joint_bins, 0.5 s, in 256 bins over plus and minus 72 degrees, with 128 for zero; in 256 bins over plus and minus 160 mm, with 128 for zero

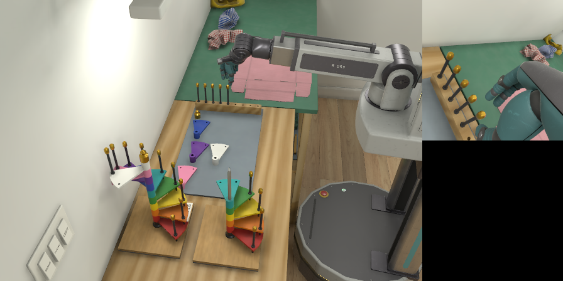R joints -6 96 56 -30 -76 62, 660 -17 998, 1 4 -100, 59 -80 -3, 36, tips 15 22 122, 23 73 123, 6 73 123, -9 32 78, -18 32 70. Torso joints 648. Base. Camera 290 1380 1966, 23 -71 -67, -96 -27 -4

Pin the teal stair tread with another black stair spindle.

128 126 137 124 123 137 98 128 128 128 128 128 128 128 128 128 128 128 128 128 128 128 128 128 128 128
